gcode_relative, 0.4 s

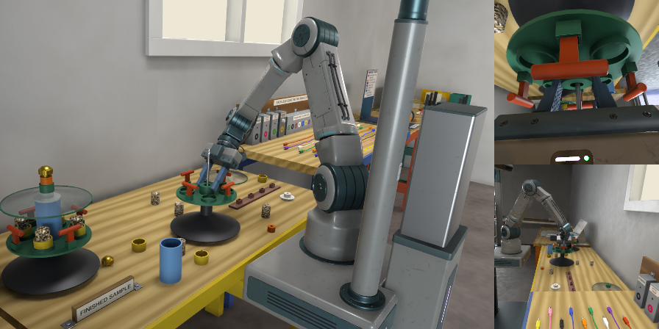R 466 11 146, -3 64 -76, -100 -5 0, 43. Base. Camera -296 884 570, 56 -78 -29, -80 -60 7

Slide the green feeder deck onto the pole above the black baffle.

G91 G1 X0.1 Y0.9 Z-18.9 A0.0 B0.0 C0.0 S32.8
